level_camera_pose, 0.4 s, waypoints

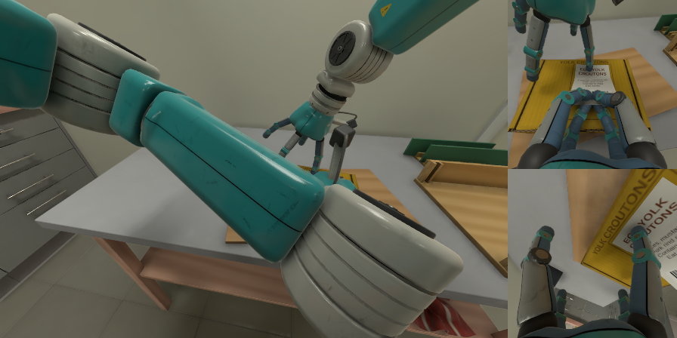R 85 204 354, -32 92 24, -60 0 -80, 126, tips 0 -73 123, 74 0 123, 0 73 123, -73 0 123. L 118 213 228, 27 51 82, 78 -61 12, 6, tips 0 9 123, 10 0 123, 0 -10 124, -10 0 124. Base. Head 17 35. Camera 321, 0 58 81, 100 0 0
R521551339468592524440500420126t500500500i500500500m500500500r500500500 L529553307527551582578439512006t500500500i500500500m500500500r500500500 B500500500 E500500

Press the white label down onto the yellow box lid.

R522553338466591525440499420126t500499500i498500500 L529553305527551582579439512022t500506499i505500500m500491499r490500498
